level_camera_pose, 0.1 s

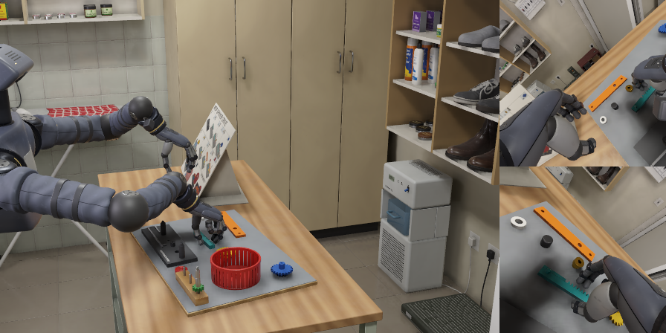R -131 801 1691, 0 100 0, 88 0 47, 27, tips 15 26 125, 24 68 126, 6 68 125, -10 40 66, -21 39 60. L -226 636 1852, 0 100 0, -98 0 -19, 45, tips 15 -17 124, 21 -77 126, 4 -77 125, -12 -78 122, -27 -80 109. Base. Camera 828, 0 32 95, 100 1 0
R467700673500600500588500547027t500500500i500500500m500500500r500500500l500500500 L443659713500600500402500481045t500500500i500500500m500500500r500500500l500500500 B500500500

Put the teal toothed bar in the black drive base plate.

R467700673500600500588500547021t500506500i500495500m500496500l501500500 Lt500501500m500499500
